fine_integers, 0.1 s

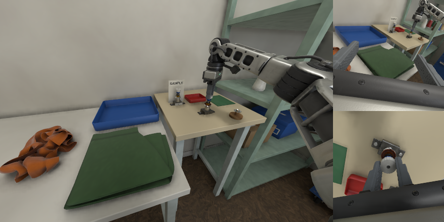R 528 -417 96, 0 0 -100, -52 86 0, 27. L 290 257 183, 64 -76 -7, -76 -65 2, 110. Base. Camera 125 -33 298, 81 -32 -49, -36 -93 0
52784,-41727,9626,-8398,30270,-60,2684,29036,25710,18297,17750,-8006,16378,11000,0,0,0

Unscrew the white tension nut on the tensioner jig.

52784,-41733,9626,-15445,27346,-56,0,29039,25709,18294,17749,-8006,16377,11000,-5,0,3
